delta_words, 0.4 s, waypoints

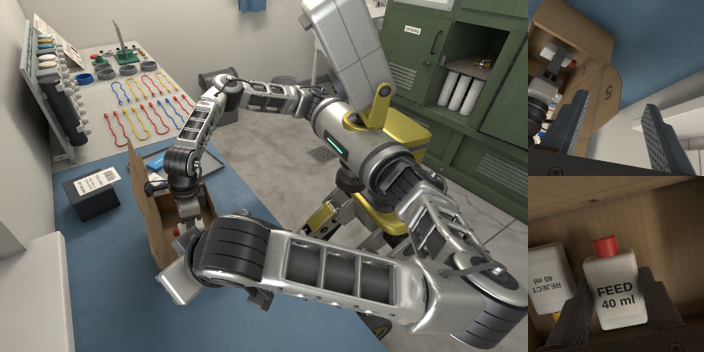R -206 589 500, -8 100 -4, -37 0 93, 41. L -134 410 267, -48 77 42, -65 1 -76, 50. Base. Camera 1428, -1 64 77, 100 2 0

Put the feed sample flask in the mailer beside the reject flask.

R down 19 near 1 tipaway 0 close 5 L right 0 B500500500
